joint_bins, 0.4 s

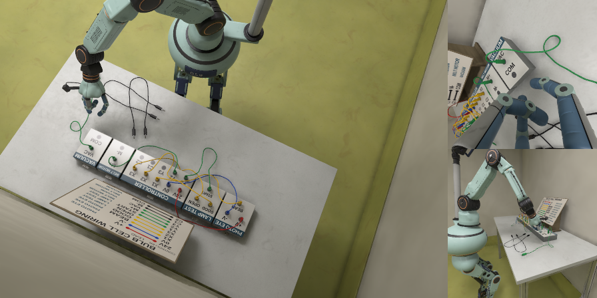R joints 59 31 112 77 37 65, 362 -400 121, 58 -2 -81, -80 16 -58, 34, tips 0 29 102, 20 12 146, -20 11 147. Torso joints 269. Base. Camera 904 15 1531, -31 8 -95, -9 99 11

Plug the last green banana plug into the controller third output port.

126 129 106 6 133 247 61 128 128 128 128 128 128 128 128 128 128 128 128 128
